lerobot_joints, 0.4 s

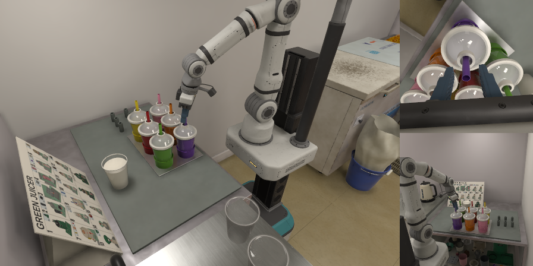R joints 11 -7 131 -7 48 35, 400 -90 213, 13 -12 -98, 67 74 0, 38. Torso joints 482. Base. Camera 803 656 757, -43 -68 -59, -84 54 1
{"j1.pos": 11.5, "j2.pos": -7.5, "j3.pos": 130.7, "j4.pos": -7.0, "j5.pos": 48.0, "j6.pos": 34.8, "grip.pos": 35, "t1.pos": 482.1, "forward.pos": 0.0, "left.pos": 0.0, "turn_left.pos": 0.0}

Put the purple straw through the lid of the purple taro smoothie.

{"j1.pos": 11.5, "j2.pos": -11.4, "j3.pos": 122.9, "j4.pos": -6.0, "j5.pos": 59.6, "j6.pos": 33.2, "grip.pos": 64, "t1.pos": 482.1, "forward.pos": 0.0, "left.pos": 0.0, "turn_left.pos": 0.0}
